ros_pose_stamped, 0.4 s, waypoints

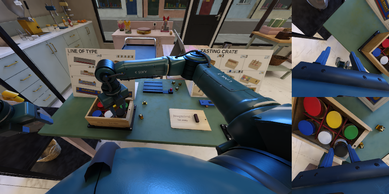R 411 5 100, 0 0 -100, 38 -92 0, 43. L 397 292 149, 31 6 -95, 17 -99 0, 62. Base. Head -19 46. Camera 106 -26 476, 66 -23 -72, -32 -95 0
right_pose: {position: {x: 0.4106, y: 0.0046, z: 0.0998}, orientation: {x: -0.981, y: -0.194, z: 0.001, w: 0.000}}
right_gripper: {position: 0.0427}
left_pose: {position: {x: 0.3969, y: 0.2920, z: 0.1488}, orientation: {x: -0.984, y: -0.084, z: -0.157, w: 0.015}}
left_gripper: {position: 0.0616}
base: {forward: 0.0000, left: 0.0000, turn_left: 0.000}
head: {pan: -0.329, tilt: 0.799}

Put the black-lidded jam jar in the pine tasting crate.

right_pose: {position: {x: 0.4107, y: 0.0046, z: 0.0706}, orientation: {x: -0.981, y: -0.194, z: 0.000, w: 0.000}}
right_gripper: {position: 0.0326}
left_pose: {position: {x: 0.3966, y: 0.2920, z: 0.1490}, orientation: {x: -0.984, y: -0.084, z: -0.157, w: 0.015}}
